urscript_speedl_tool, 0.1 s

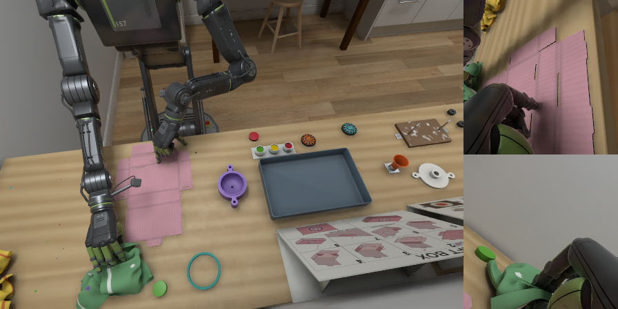R -307 707 89, 21 75 -63, 24 -66 -71, 1, tips 16 34 123, 21 50 126, 4 50 125, -13 51 122, -28 87 110. L -221 736 448, 17 97 -18, 75 -1 66, 71, tips 15 12 123, 16 -103 125, 6 -44 74, -10 -40 66, -21 -39 60. Base. Camera 749, 0 86 51, 100 0 0

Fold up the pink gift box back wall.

speedl(in_tool([0.000, 0.000, 0.000, 0.00, 0.00, 0.00]), a=5) # right
rq_move(144) # right
set_thumb([-0.001, -0.062, 0.007]) # right
set_index([0.003, 0.041, -0.007]) # right
set_middle([0.004, 0.105, 0.019]) # right
set_ring([0.003, 0.049, 0.001]) # right
set_little([0.000, 0.000, 0.000]) # right
speedl(in_tool([0.043, 0.028, -0.007, 0.00, 0.00, 0.00]), a=5) # left
rq_move(107) # left
set_thumb([0.000, 0.000, 0.000]) # left
set_index([-0.010, -0.010, -0.008]) # left
set_middle([0.000, 0.000, 0.000]) # left
set_ring([0.000, 0.000, 0.000]) # left
set_little([0.000, 0.000, 0.000]) # left
set_base([0.000, 0.000, 0.00])
